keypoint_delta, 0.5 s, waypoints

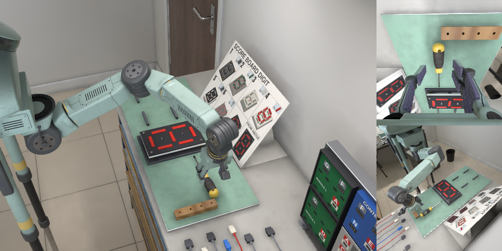R 77 1017 885, -8 97 23, -95 0 -32, 59. Base. Camera 1115, 0 67 74, 100 0 0

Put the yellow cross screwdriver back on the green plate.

R487436517521507469501507462 B500500500
